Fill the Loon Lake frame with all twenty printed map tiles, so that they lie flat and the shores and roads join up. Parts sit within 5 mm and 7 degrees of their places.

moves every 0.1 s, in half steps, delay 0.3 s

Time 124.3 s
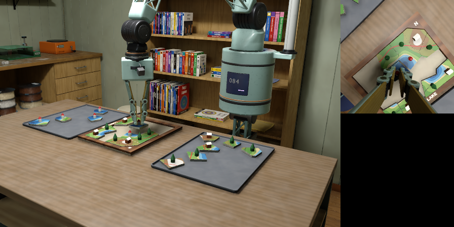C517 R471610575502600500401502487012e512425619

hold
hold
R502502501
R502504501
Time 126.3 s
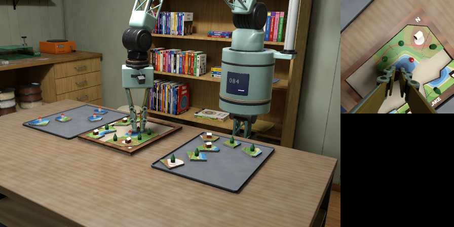C517 R471616574500600500401500487012e511429617

hold
R500490500
R500476500500500500505
R502462501
R507460500500498500500
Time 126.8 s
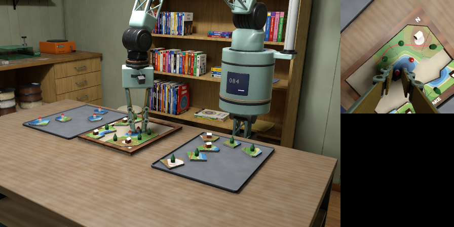C517 R471616574500600500401500487027e511429617

R524470497500490500500
R546484493500478500500
R580494487501460498500
R606500484501448498500
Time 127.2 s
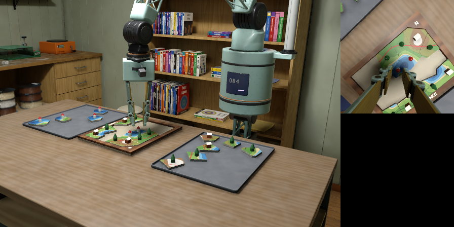C517 R472609574500600500401500486032e513424619

R623500481500440500500
R627498481500438500500
R627500481501438498500
R626500483502438497500
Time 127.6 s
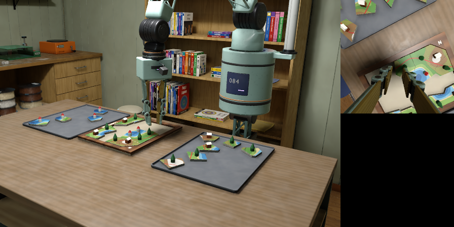C517 R490608572500600500410500457032e522419616

R625502482502438497500
R625504482501440496500
R615506482501444496500
R595506486501454496500
